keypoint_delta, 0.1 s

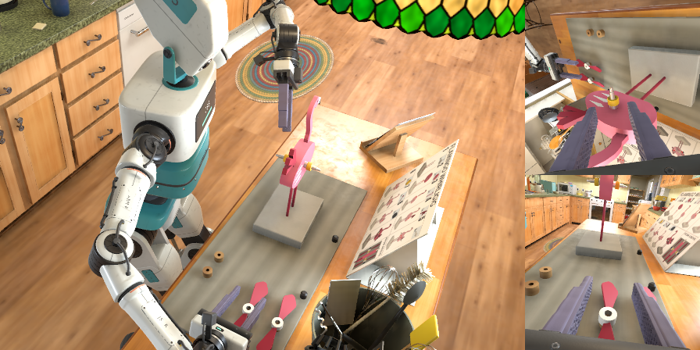R 60 1061 756, 44 24 87, 89 0 -45, 58. L 137 856 1186, 3 67 -74, 29 71 64, 45. Base. Camera 1148, 6 66 75, 100 -9 0

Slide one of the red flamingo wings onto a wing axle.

R501519500 L500500500 B500500500
